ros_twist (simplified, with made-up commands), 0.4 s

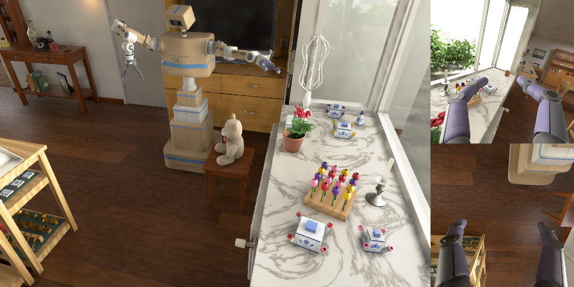R 348 -319 288, 0 0 -100, 0 100 0, 126, tips 0 -74 146, 0 74 147. L 634 745 527, 93 35 8, 31 -90 30, 53, tips 0 35 146, 0 -34 147. Base. Camera 2229 862 1110, -79 -23 -56, -26 96 -2

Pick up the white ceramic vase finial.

right_twist: {linear: {x: 0.000, y: -0.001, z: 0.000}, angular: {x: 0.00, y: 0.00, z: 0.00}}
right_gripper: {position: 0.126}
right_thumb: {thumb_x: 0.000, thumb_y: 0.000, thumb_z: 0.000}
right_index: {index_x: 0.000, index_y: 0.000, index_z: 0.000}
left_twist: {linear: {x: -0.001, y: -0.002, z: 0.001}, angular: {x: 0.01, y: 0.00, z: 0.00}}
left_gripper: {position: 0.053}
left_thumb: {thumb_x: 0.000, thumb_y: 0.000, thumb_z: 0.000}
left_index: {index_x: 0.000, index_y: 0.000, index_z: 0.000}
cmd_vel: {linear: {x: 0.000, y: 0.110}, angular: {z: -0.005}}
